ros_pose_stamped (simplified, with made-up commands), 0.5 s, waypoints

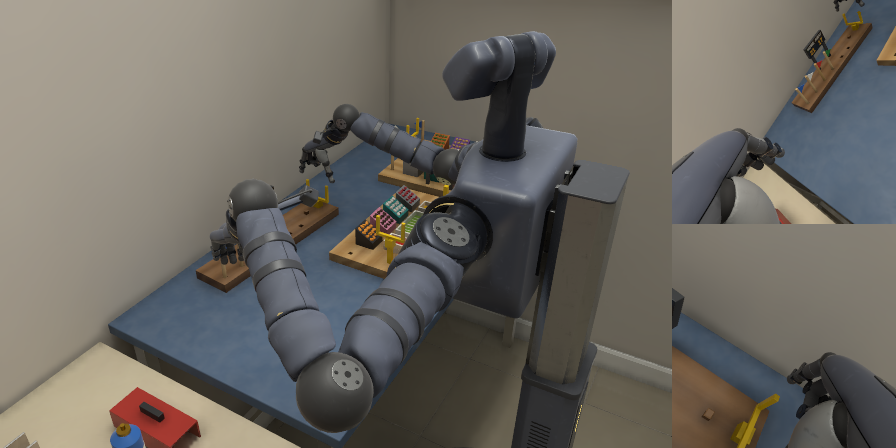R 692 -346 134, 0 0 -100, 99 -10 0, 68, tips 15 -10 124, 15 103 125, 6 43 74, -10 40 66, -21 39 60. L 381 330 323, 0 0 -100, -87 50 0, 96, tips 15 9 124, 21 -103 125, 4 -103 125, -12 -104 122, -27 -99 105. Base. Camera -245 1009 976, 46 -71 -53, -85 -52 -3
right_pose: {position: {x: 0.6925, y: -0.3460, z: 0.1337}, orientation: {x: -0.743, y: -0.669, z: -0.001, w: 0.001}}
right_gripper: {position: 0.0679}
right_thumb: {thumb_x: 0.0148, thumb_y: -0.0099, thumb_z: 0.1237}
right_index: {index_x: 0.0149, index_y: 0.1029, index_z: 0.1246}
right_middle: {middle_x: 0.0064, middle_y: 0.0433, middle_z: 0.0744}
right_ring: {ring_x: -0.0096, ring_y: 0.0402, ring_z: 0.0659}
right_little: {little_x: -0.0213, little_y: 0.0391, little_z: 0.0598}
left_pose: {position: {x: 0.3805, y: 0.3295, z: 0.3226}, orientation: {x: -0.501, y: 0.865, z: -0.001, w: 0.001}}
left_gripper: {position: 0.0960}
left_thumb: {thumb_x: 0.0146, thumb_y: 0.0095, thumb_z: 0.1238}
left_index: {index_x: 0.0209, index_y: -0.1032, index_z: 0.1251}
left_middle: {middle_x: 0.0042, middle_y: -0.1032, middle_z: 0.1252}
left_ring: {ring_x: -0.0122, ring_y: -0.1038, ring_z: 0.1215}
left_little: {little_x: -0.0274, little_y: -0.0990, little_z: 0.1051}
base: {forward: 0.0000, left: 0.0000, turn_left: 0.000}

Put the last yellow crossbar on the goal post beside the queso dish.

right_pose: {position: {x: 0.6911, y: -0.3436, z: 0.1032}, orientation: {x: -0.743, y: -0.670, z: 0.000, w: 0.000}}
right_gripper: {position: 0.0677}
right_thumb: {thumb_x: 0.0147, thumb_y: -0.0092, thumb_z: 0.1243}
right_index: {index_x: 0.0150, index_y: 0.1024, index_z: 0.1252}
right_middle: {middle_x: 0.0064, middle_y: 0.0432, middle_z: 0.0743}
right_ring: {ring_x: -0.0096, ring_y: 0.0401, ring_z: 0.0655}
right_little: {little_x: -0.0210, little_y: 0.0390, little_z: 0.0595}
left_pose: {position: {x: 0.3803, y: 0.3294, z: 0.3224}, orientation: {x: -0.501, y: 0.865, z: 0.000, w: 0.000}}
left_thumb: {thumb_x: 0.0146, thumb_y: 0.0096, thumb_z: 0.1242}
left_index: {index_x: 0.0209, index_y: -0.1031, index_z: 0.1253}
left_middle: {middle_x: 0.0042, middle_y: -0.1034, middle_z: 0.1252}
left_ring: {ring_x: -0.0122, ring_y: -0.1033, ring_z: 0.1215}
left_little: {little_x: -0.0275, little_y: -0.1019, little_z: 0.1035}
